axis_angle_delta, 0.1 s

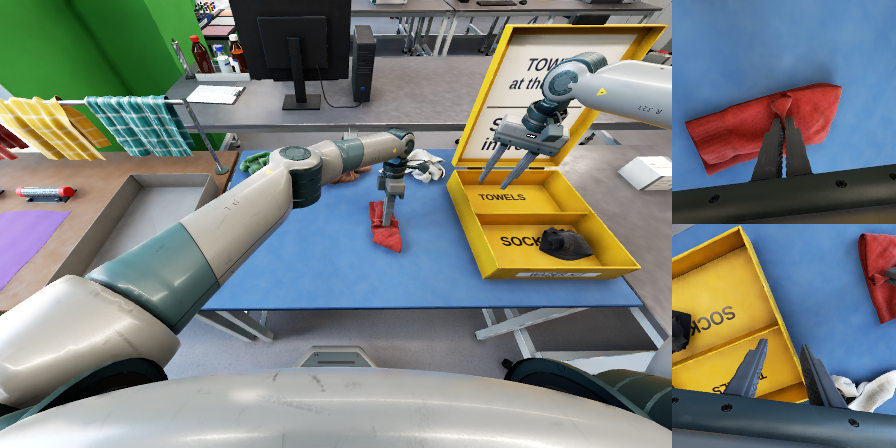R 594 -446 212, 0 0 -100, 51 86 0, 46. L 582 -174 33, -35 1 -94, -94 1 35, 5. Base. Head 0 54. Camera 129 -4 654, 58 0 -82, 0 -100 0

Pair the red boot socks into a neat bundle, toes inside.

right position: 0.0 0.0 0.0
left position: 0.0 0.0 0.0; rotation: 0.37 0.17 0.91 0.1; gripper: 2.2
base: 0.0 0.0 0.0
